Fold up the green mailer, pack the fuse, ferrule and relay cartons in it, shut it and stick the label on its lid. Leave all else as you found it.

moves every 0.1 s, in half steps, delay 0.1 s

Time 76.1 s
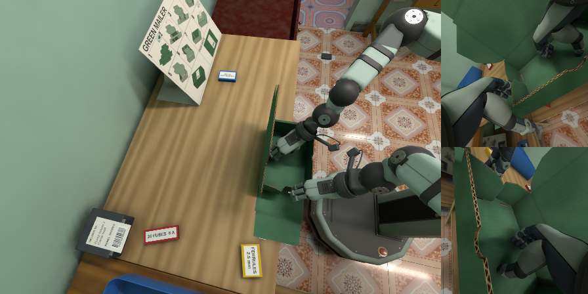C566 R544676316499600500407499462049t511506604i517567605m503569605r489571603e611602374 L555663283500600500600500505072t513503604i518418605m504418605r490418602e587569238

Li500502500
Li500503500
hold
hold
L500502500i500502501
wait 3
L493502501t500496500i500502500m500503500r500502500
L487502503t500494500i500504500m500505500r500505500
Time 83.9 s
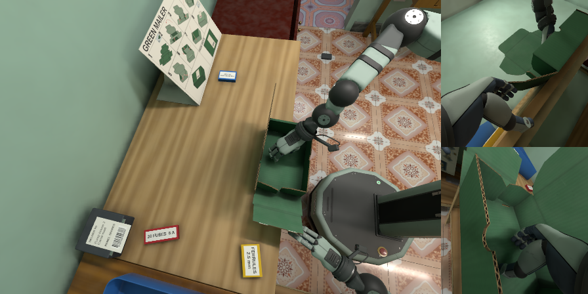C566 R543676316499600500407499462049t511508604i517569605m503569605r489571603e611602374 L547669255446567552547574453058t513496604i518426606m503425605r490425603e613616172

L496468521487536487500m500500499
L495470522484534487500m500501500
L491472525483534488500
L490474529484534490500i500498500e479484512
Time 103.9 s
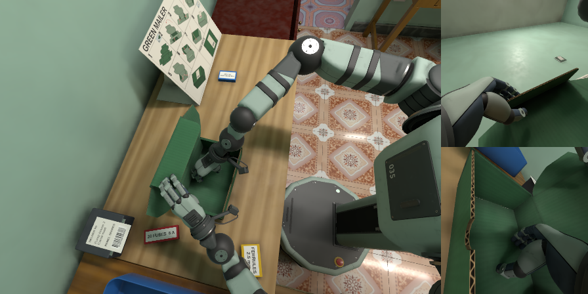C566 R478676300499600500409499459050t513506604i517569605m503569605r489571603e547602355 L464627282444520581524597493031t512480604i518438605m503436605r490435602e528621190

L531476491495502484500t500512500m501493500r501490497
L533470487494502479500t500512500i500491500m500493501r500490499
L534464481492502473500t500512500i500493500m500492501r499493501
L530466466494508469500t500511500i500492501m500491501r499493503
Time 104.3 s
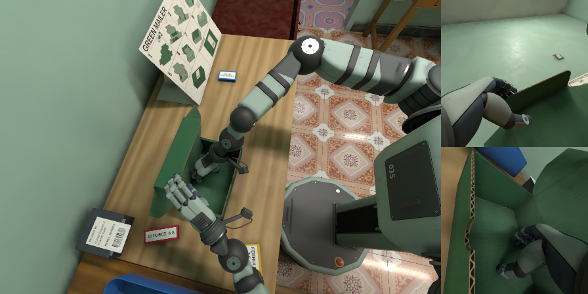C566 R478676300499600500409499459050t513506604i517569605m503569605r489571603e547602355 L471621279449532580539591488056t512494605i518424605m504426605r490424600e533612180

L524474453496512465500r499495502
L510496451494512464500i500498500
L499514457493510465500
L490530462490510465500
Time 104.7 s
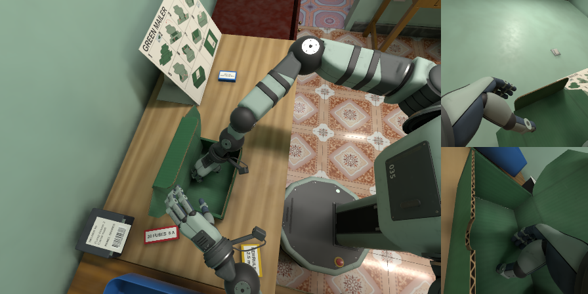C566 R478676300499600500409499459050t512506604i517569605m503569605r489571603e547602355 L474621268468548582561576479069t512502605i518419605m504420605r490419602e542604169

L484536464487510464500e519490482
L483540465487508464500
L484540464487506464500
L483540465488508466500
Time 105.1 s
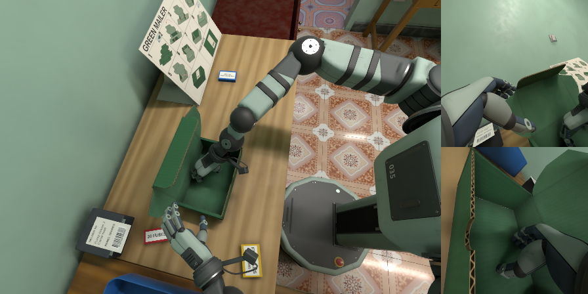C566 R478676300499600500409499459050t512506604i517569605m503569605r489571603e547602355 L471630260487561578577555469070t512502605i518419605m504420605r490419602e545602166

L483540465488508466500
L484540467487508464500
L483540465487506464500
L480542468490506465500
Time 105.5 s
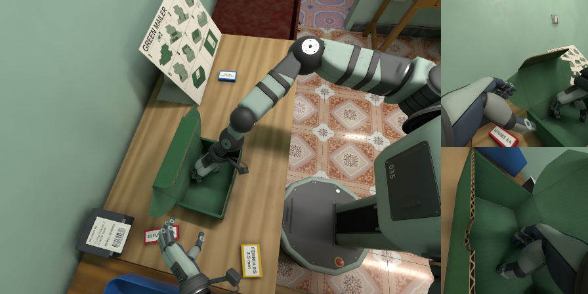C566 R478676300499600500409499459050t512506604i517569605m503569605r489571603e547602355 L468639252509568572587530461070t512502605i518419605m504420605r490419602e543599168

R508518504500502500500 L474542470491506466500
R515504503500510500500 L452536482499498470500
R523492500500518500500 L431528496510488474500
R517486479 L417518512518480484500
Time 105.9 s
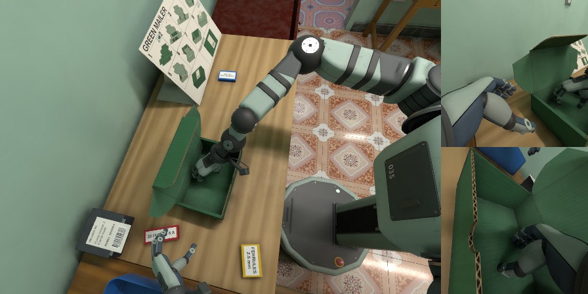C566 R480676300500600500406500466049t512509604i517570605m503571605r489571603e548601356 L458646249521564574592513463070t512502605i518419605m504420605r490419602e535601177

R506484457500502500500t500499500i500501500 L415508521522474493500
R498490443500496500500 L415502524525470496500
R494498441500492500500 L416504526526470497500
R494506451500492500500 L426504538524474499500
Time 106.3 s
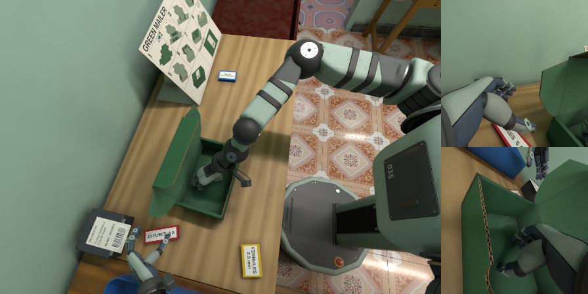C566 R479674289500600500407500464049t512508604i517570605m503570605r489571603e545600348 L439647254509549587598512483070t512502605i518419605m504420605r490419602e527611190

R496512465500494500500 L444504552520478497500
R498520481 L480500565512486499500
R501524494e497524490 L514498566
R506522501e496524495 L521496542
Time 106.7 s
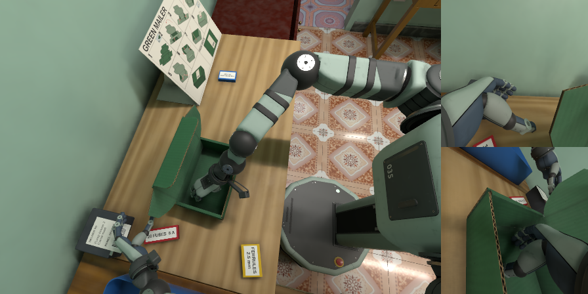C566 R478676284499600500407499462050t512507604i517571605m503569605r489571603e543602343 L433647266501541591599511494070t512502605i518419605m504420605r490419602e524615199

Rm500503500
Rt501501501 L498502501500498500500
Rm500503501
hold
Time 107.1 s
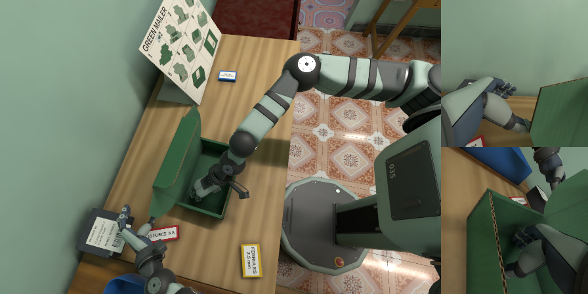C566 R478676283500600500407500462050t512507604i517570605m503570605r489571603e543602342 L433647268500541591599512495070t512502605i518419605m504420605r490419602e524615199

Rt502502501i501501501 L506500501t500498500i500502500m500501500r500503500
L523500497500504500500t500495500i500506500m500505500r500506500
Rm501502501 L542500492499506498500r500506500e518496455
Ri501501500 L551500490499508496500t500496500i500506500m500505500r500506500e520496451
